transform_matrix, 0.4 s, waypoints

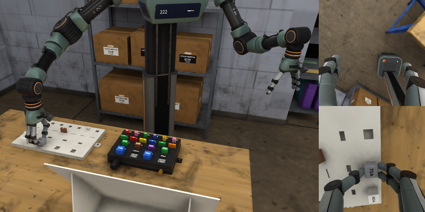R 304 -683 29, 5 -4 -100, 81 -58 6, 25, tips 0 -23 146, 12 19 147, -12 19 147. L 512 351 204, 0 0 -100, 0 -100 0, 126, tips 0 75 145, 12 -74 147, -12 -74 147. Base. Camera 1287 -516 678, -82 30 -48, 34 94 1
right matrix: 0.579 0.814 0.052 0.304 0.815 -0.578 -0.038 -0.683 -0.001 0.064 -0.998 0.029; gripper: 0.025; thumb: 0.000 -0.023 0.146; index: 0.012 0.019 0.147; middle: -0.012 0.019 0.147
left matrix: 1.000 0.000 -0.002 0.512 0.000 -1.000 0.000 0.351 -0.002 0.000 -1.000 0.204; gripper: 0.126; thumb: 0.000 0.075 0.145; index: 0.012 -0.074 0.147; middle: -0.012 -0.074 0.147
base: 0.000 0.000 0.000

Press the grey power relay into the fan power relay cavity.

right matrix: 0.579 0.813 0.051 0.304 0.815 -0.578 -0.038 -0.683 -0.001 0.064 -0.998 0.043; gripper: 0.008; thumb: 0.000 -0.009 0.141; index: 0.012 0.009 0.143; middle: -0.012 0.009 0.144
left matrix: 1.000 0.000 -0.001 0.512 0.000 -1.000 -0.001 0.351 -0.001 0.001 -1.000 0.204
